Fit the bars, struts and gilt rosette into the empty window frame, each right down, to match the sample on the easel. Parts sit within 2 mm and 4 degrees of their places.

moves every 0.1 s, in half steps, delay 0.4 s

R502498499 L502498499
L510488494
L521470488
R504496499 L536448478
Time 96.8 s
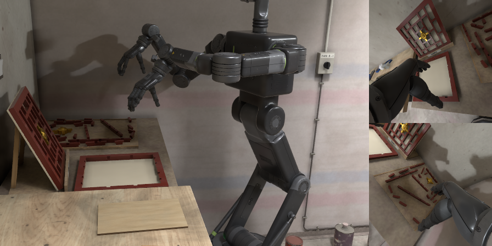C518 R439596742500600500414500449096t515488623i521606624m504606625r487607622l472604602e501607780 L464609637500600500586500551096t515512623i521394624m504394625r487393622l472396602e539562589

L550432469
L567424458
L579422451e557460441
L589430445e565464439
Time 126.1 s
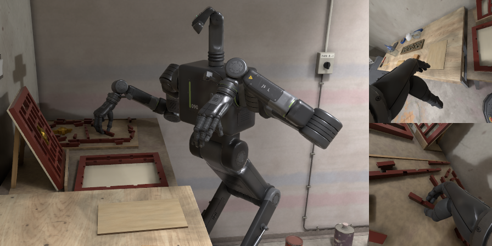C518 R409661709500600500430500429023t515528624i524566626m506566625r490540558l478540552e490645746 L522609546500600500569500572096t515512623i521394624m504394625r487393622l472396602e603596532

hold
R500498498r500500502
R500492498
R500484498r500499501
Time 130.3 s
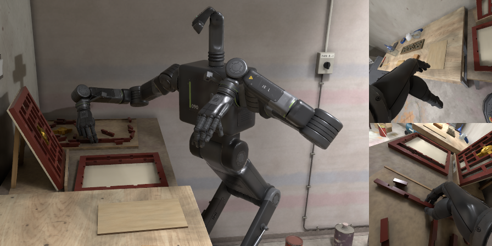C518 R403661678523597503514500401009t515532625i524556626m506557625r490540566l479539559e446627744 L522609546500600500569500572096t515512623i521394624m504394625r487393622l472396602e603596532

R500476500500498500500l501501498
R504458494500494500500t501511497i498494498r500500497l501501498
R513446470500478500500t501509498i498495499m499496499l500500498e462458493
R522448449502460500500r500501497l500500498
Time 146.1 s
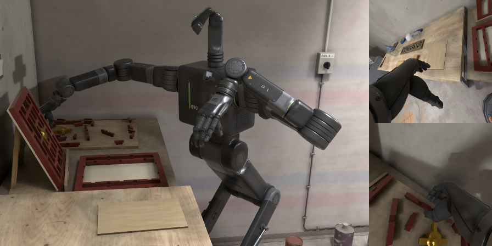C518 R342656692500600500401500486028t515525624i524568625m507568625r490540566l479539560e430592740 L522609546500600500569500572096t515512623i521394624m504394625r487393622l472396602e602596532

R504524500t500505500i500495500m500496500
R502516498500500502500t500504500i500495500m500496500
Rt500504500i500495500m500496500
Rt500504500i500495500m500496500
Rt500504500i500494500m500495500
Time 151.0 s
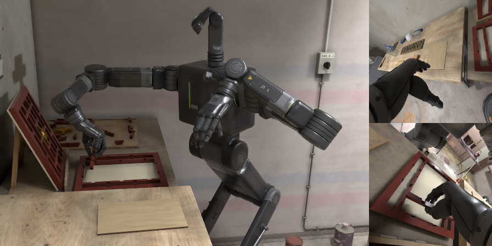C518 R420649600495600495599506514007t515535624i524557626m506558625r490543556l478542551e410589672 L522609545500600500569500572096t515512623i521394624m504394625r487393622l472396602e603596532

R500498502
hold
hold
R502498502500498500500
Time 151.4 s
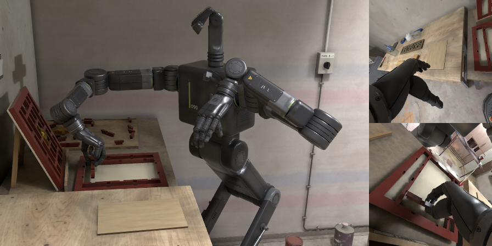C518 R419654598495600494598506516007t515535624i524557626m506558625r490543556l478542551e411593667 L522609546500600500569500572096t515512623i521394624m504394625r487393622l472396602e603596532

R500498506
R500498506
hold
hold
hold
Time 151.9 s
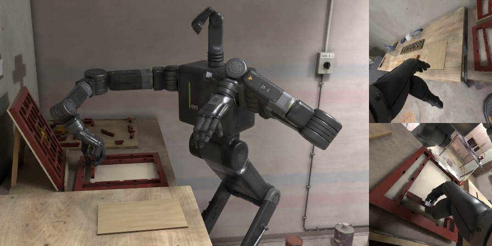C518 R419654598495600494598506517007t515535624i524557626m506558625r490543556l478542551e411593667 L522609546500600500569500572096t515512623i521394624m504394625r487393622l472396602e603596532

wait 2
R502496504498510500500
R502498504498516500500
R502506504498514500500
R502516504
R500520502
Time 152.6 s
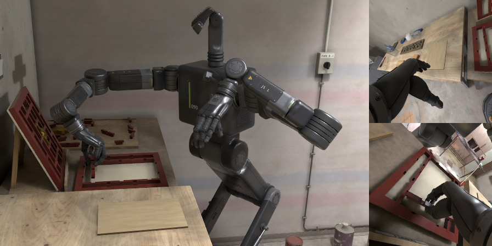C518 R419655599495600494598506517007t515535624i524557626m506558625r490543556l478542551e410593668 L522609546500600500569500572096t515512623i521394624m504394625r487393622l472396602e603596532

R500514502
R500508504
R500506508502500502500
R500504506506500502500
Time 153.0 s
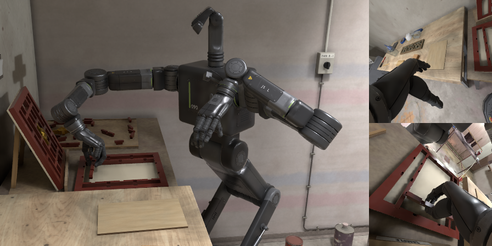C518 R420656599494600493599506509007t515535624i524557626m506558625r490543556l478542551e410594670 L522609546500600500569500572096t515512623i521394624m504394625r487393622l472396602e603596532

R502504502508500502500
R504504502e502494488
R506504502
R508504504498500498500
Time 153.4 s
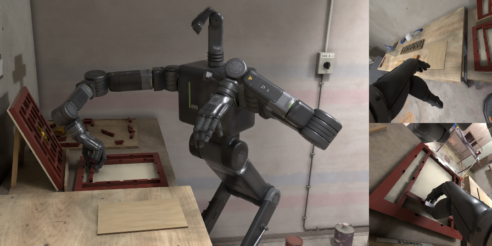C518 R419658600494600494599507509007t515535624i524556626m506558625r490543556l478542551e410595670 L522609546500600500569500572096t515512623i521394624m504394625r487393622l472396602e603596532

R510506504498498494500
R508506504500498490500
R506504502502496486500
R500504500504498486500t504515495m500495498
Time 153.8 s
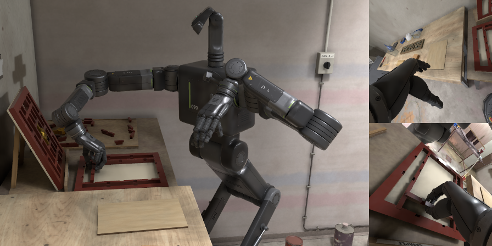C518 R420659600493600498599507509007t514535624i524556625m506558625r490543556l478542551e410594668 L522610546500600500569500572096t515512623i521394624m504394625r487393622l472396602e603596532

R496504498504498490500
R496502500
R498502500502500498500
hold
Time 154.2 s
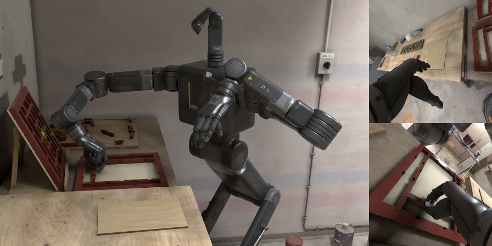C518 R421660600498600497599502510007t514534625i524555625m506557624r490543556l478542551e410596668 L522609546500600500569500572096t515512623i521394624m504394625r487393622l472396602e603596532

R500502502
R500502502
hold
hold
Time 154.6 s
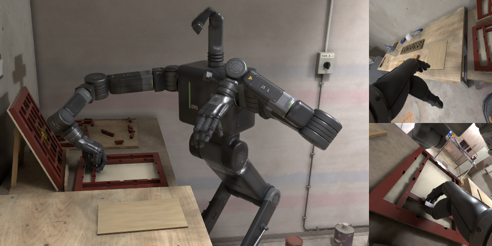C518 R420661600503600499599497511007t515535624i524556625m506558625r490543556l478542551e411597666 L522609546500600500569500572096t515512623i521394624m504394625r487393622l472396602e603596532

Rt501507498i499496499m500497499
R500500502t499500500i500499500m500499500
Rt500499500i500501500m500501500
R500498502t500499500i500502500m500502500
Rt501498500i500502500m500503500
R500492502t501497500i500503500m500503500
R498474506500504500500t500492500i500510500m500508500r500499504l500499503
R494456514500512500500t500494500
R485450537500532500500r500498507l501498506e486472571
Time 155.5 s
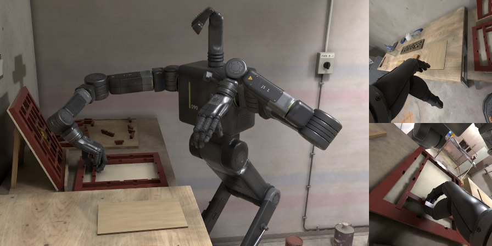C518 R420661600504600500599496511011t515533625i524558626m506560625r490543556l478542551e411598665 L522609546500600500569500572096t515512623i521394624m504394625r487393622l472396602e603596532

R474456563500554500500r500500504l501499503e484472611
R465466583500572500500r500501503l500500503e491478646
R463472589498580500500r500500502l500500502e503484656
R463478591500582502500r500500502
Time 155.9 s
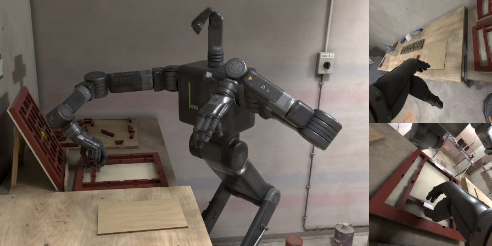C518 R420656601503600500600497506026t515526625i524567626m506567625r490542559l478541553e411596668 L522610546500600500569500572096t515512623i521394624m504394625r487393622l472396602e603596532

R463482589500582500500
R463484589500582500500r500499501l501500501
R461486589500582500500
R463488589500582500500r500499501
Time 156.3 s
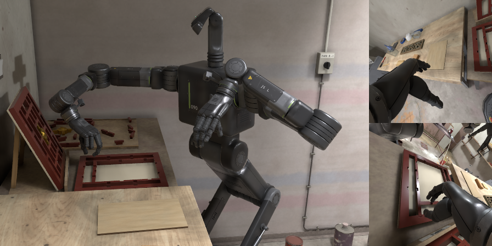C518 R413650616502600498591497459028t515525625i524568626m506568625r490542564l478540558e409591692 L522609546500600500569500572096t515512623i521394624m504394625r487393622l472396602e602596532

R463490589500582500500l500499501
R463490587500582500500
R461492587502582500500
R461494587502582500500e575510579
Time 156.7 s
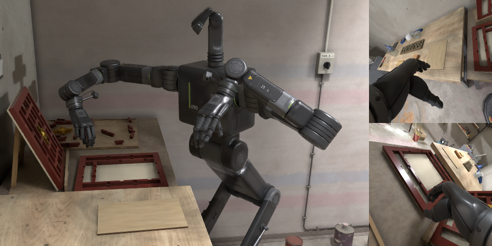C518 R405647634501600497556498417028t515525625i524568626m506568625r490541565l479540559e416591720 L522609546500600500569500572096t515512623i521394624m504394625r487393622l472396602e603596532

R463494587502580500500e572514570
R463494587500582500500
R461494585500582500500
R461498587500584500500
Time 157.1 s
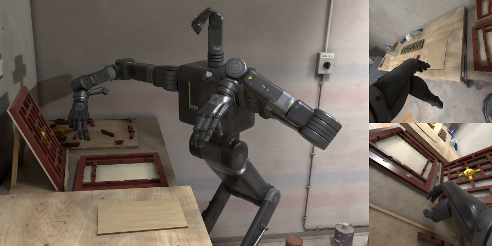C518 R398646651499600498504498400028t515525625i524568626m506568625r490540566l478539560e430592741 L522609546500600500569500572096t515512623i521394624m504394625r487393622l472396602e603596532

R461498585502582500500e551502532
R461496585502582500500e543506525
R461498585500582500500e535506519
R461500585500584498500e524500513
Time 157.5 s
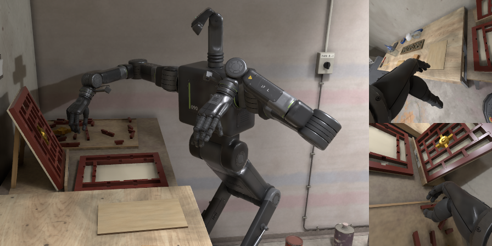C518 R390645668498600498451498413028t515525625i524568626m506568625r490540566l478539560e445593753 L522609546500600500569500572096t515512623i521394624m504394625r487393622l472396602e602597532

R461500585500584498500e512502506
R461502585502582498500e502506500
R459502587502584500500
R461502585502582500500
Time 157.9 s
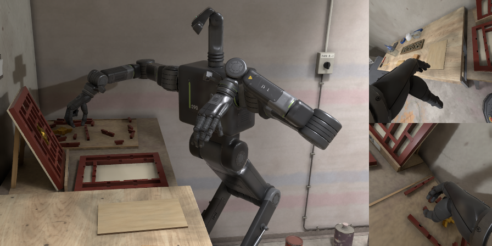C518 R383645686498600499412498452028t515525625i524568626m506568625r490540566l478539560e454594758 L522609546500600500569500572096t515512623i521394624m504394625r487393622l472396602e602596532

R461502585502584500500
R461506585500582498500
R459508585500584498500
R461508585500582498500
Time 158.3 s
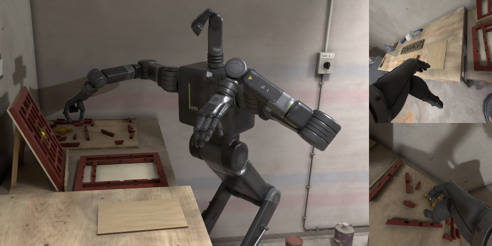C518 R375645703498600500400498506028t515525625i524568626m506568625r490540566l478539560e456595759 L522609546500600500569500572096t515512623i521394624m504394625r487393622l472396602e602597532

R461508585502582500500
R461512585502584500500
R461514583502582498500
R465520575500574498500
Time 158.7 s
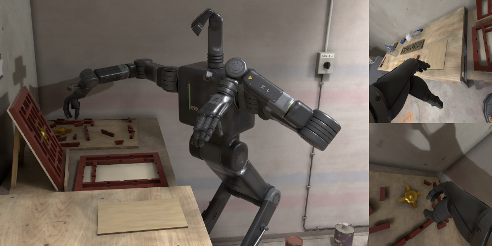C518 R368647720499600500418500557028t515525625i524568626m506568625r490540566l478539560e451593757 L522609546500600500569500572096t515512623i521394624m504394625r487393622l472396602e602597532

R470522563500564500500
R481528541500542500500
R491530520502522500500
R498522508502508500500
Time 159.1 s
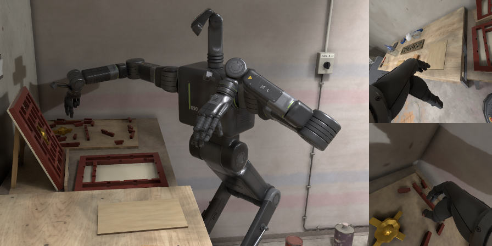C518 R360649737500600500460500592028t515525625i524568626m506568625r490540566l478539560e442593751 L522609546500600500569500572096t515512623i521394624m504394625r487393622l472396602e602597532

R500508500
hold
hold
hold
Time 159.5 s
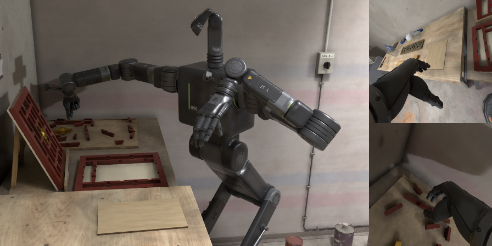C518 R357655745500600500485500599028t515525625i524568626m506568625r490540566l478539560e435593745 L522609546500600500569500572096t515512623i521394624m504394625r487393622l472396602e602597532

hold
R500498494
hold
R500498494
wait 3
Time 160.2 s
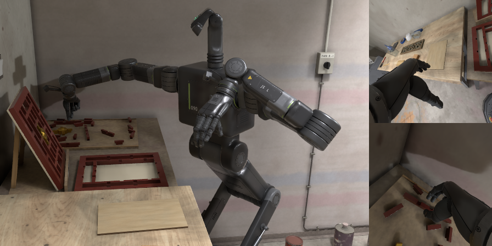C518 R356656745500600500486500599028t515525625i524568626m506568625r490540566l478539560e434593745 L522609546500600500569500572096t515512623i521394624m504394625r487393622l472396602e602597532

R500512496t500505500i500495500m500497500
R498524494t500506500i500494500m500495500
R498524494i500493500
R498514496t500505500i500493500m500495500
R500504498t500505500i500493500m500495500
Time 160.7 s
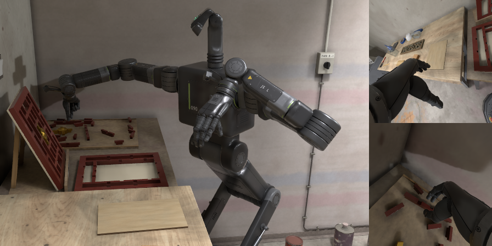C518 R356656745500600500485500599028t515525625i524568626m506568625r490540566l478539560e434593745 L522609546500600500569500572096t515512623i521394624m504394625r487393622l472396602e602597532

Rt500505500i500493499m500495500
Rt500503500i500496499m500495500
Rt500500499i499499499m500495500
Rt500504499i499497499m500499500
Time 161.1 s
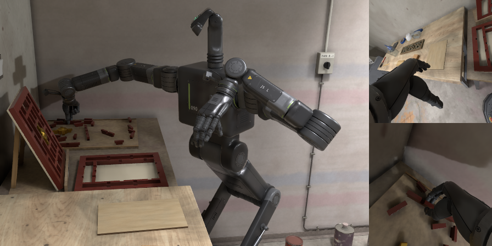C518 R356660744500600500485500599013t515532625i524560626m506562625r490540566l478539560e433593743 L522609546500600500569500572096t515512623i521394624m504394625r487393622l472396602e602597532

Rt501510498i499495499m500499499r500500499l501500499
Rt501515496i499493498m500497498r500500497l501500497
Rt501516495i498492497m499495497
R500494498m499494497r500500497l501500497
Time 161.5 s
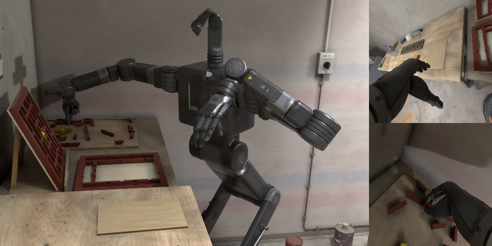C518 R356660744500600500485500599010t515532625i524557626m506557626r490540566l478539560e433593743 L522609546500600500569500572096t515512623i521394624m504394625r487393622l472396602e602597532

R500486498r500500497l501501497
R502470496
R504456490500498500500r500500497l500500498
R515448457498490500500r500501497l500500498
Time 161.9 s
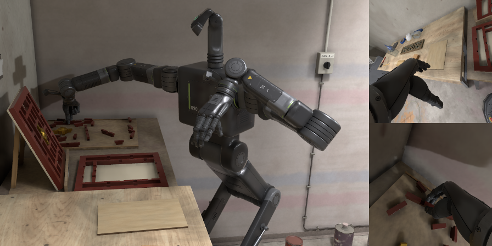C518 R356660744500600500486500599007t515535625i524556626m506558625r490540563l479539557e433593743 L522609546500600500569500572096t515512623i521394624m504394625r487393622l472396602e602597532

R525448419498480500500
R540458387500472498500
R548468372500470498500r500501498l500501499
R553478366500468498500
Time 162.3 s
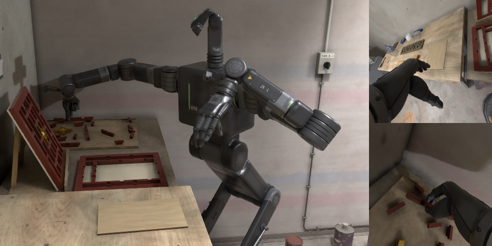C518 R356655743500600500485500599007t514535625i524556626m506558625r490540560l479539554e434593744 L522609546500600500569500572096t515512623i521394624m504394625r487393622l472396602e602597532

R555482364498466498500
R559486366500464496500r500501499l500501499
R563488368500466496500
R570490370500466496500
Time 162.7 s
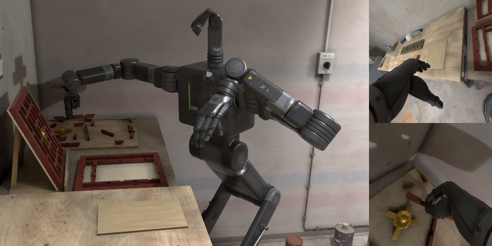C518 R364647722500600500467500595007t514535625i524556626m506558625r490541557l479540552e435592746 L522609546500600500569500572096t515512623i521394624m504394625r487393622l472396602e602597532

R572492371498466496500e465496461
R574494373498464496500e458492453
R578494373498464496500e456486441 Le506492502
R580496379500464498500
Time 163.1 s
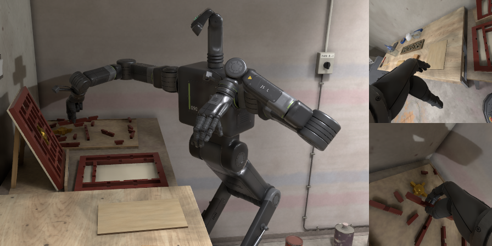C518 R376644697501600500447501585007t514535625i524556626m506558625r490542556l478541551e432592742 L522609546500600500569500572096t515512623i521394624m504394625r487393622l472396602e602597532

R584494381500464498500
R590496381500464496500
R590500387500466496500
R594500389500464496500e456484391
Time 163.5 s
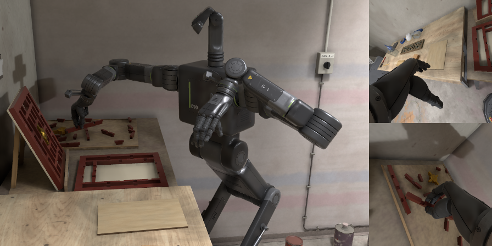C518 R390644673503600500428502570007t514535625i524556626m506558625r490542556l478541551e424591734 L522609546500600500569500572096t515512623i521394624m504394625r487393622l472396602e603596532

R596502393500464496500e466462375
R598500395500466498500e475436365 Le502496502
R603500398500466498500e491422354
R607504402500466498500e507420346 Le498504500
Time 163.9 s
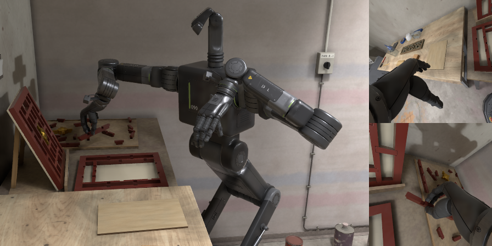C518 R407643650504600501414503551007t514535625i524556626m506558625r490542556l478541551e415589716 L522609546500600500569500572096t515512623i521394624m504394625r487393622l472396602e603596532

R609506404500464496500e521440347
R609508408500466496500e529470353
R611508410500466496500e537490359
R613510414500466498500e549500360
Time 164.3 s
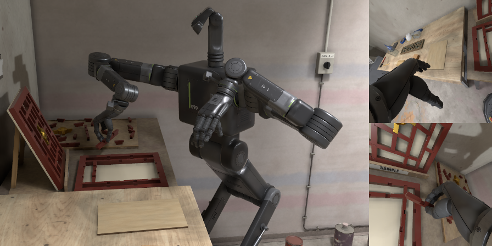C518 R427644630504600502404504529007t514535625i524556626m506558625r490542556l478541551e410579690 L522609546500600500569500572096t515512623i521394624m504394625r487393622l472396602e603595532

R615516420500466498500t503514496m500493497r499501499
R610518426500468498500
R596524439500474498500
R563530460500482498500
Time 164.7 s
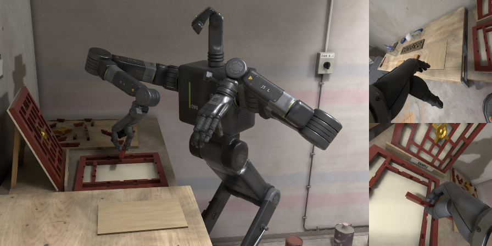C518 R448646612505600504400505507007t514535625i524556626m506558625r490542556l478541551e415571661 L522610546500600500569500572096t515512623i521394624m504394625r487393622l472396602e603596532

R533534481498490498500
R510524496
R502510500
hold
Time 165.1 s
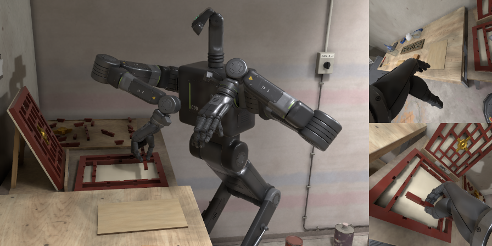C518 R469650598504600506401505487007t515535625i524556626m506558625r490543556l478542551e426574637 L522609545500600500569500572096t515512623i521394624m504394625r487393622l472396602e602597532

hold
hold
hold
R498498504
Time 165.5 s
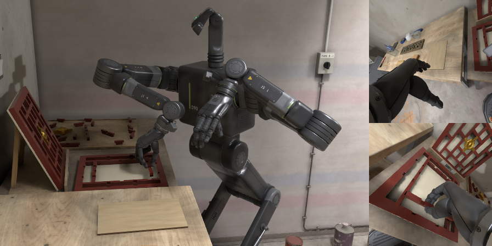C518 R471654597505600505401506484007t515535625i524556626m506558625r490543556l478542551e429577632 L522609546500600500569500572096t515512623i521394624m504394625r487393622l472396602e602597532

R498498506
R498498508
hold
hold
hold
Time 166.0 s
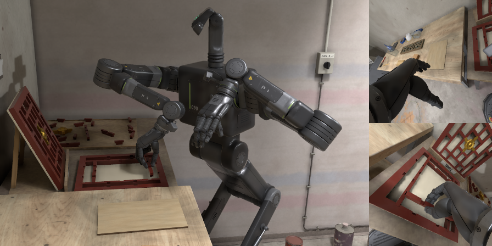C518 R471654597505600505401506484007t515535625i524556626m506558625r490543556l478542551e429577632 L522609546500600500569500572096t515512623i521394624m504394625r487393622l472396602e602597532

Rt502514495i499493498
hold
hold
R498500500504506496500
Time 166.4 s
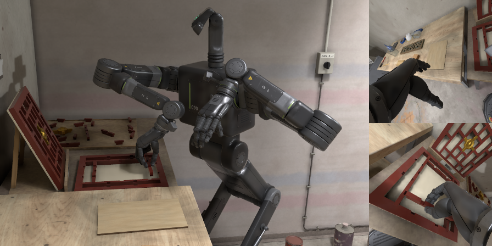C518 R471654597505600505401506484007t515535625i524556626m506558625r490543556l478542551e429577633 L522609546500600500569500572096t515512623i521394624m504394625r487393622l472396602e602597532

R496502500506512494500
R494512500504510494500
R496518502
R498520502e502508496
